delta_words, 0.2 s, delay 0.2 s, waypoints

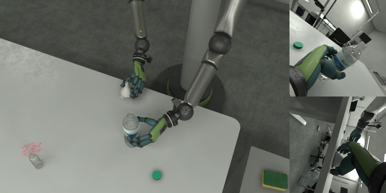R -85 1168 832, -68 50 -54, 59 -6 -80, 71, tips 14 5 125, 20 91 126, 4 92 125, -12 94 122, -27 91 108. L -56 1070 573, -98 14 16, 16 0 99, 70, tips 15 -4 124, 21 -89 125, 4 -89 125, -12 -90 122, -27 -88 109. Camera 1930, -1 83 56, 100 1 0

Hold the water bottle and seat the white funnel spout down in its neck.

R down 1 tipaway 0 close 9t501507500i500496500m500499500r500500500l499504499 L away 1 tipaway 0 open 1t500501500i500500500m500499500r500500500l499497498
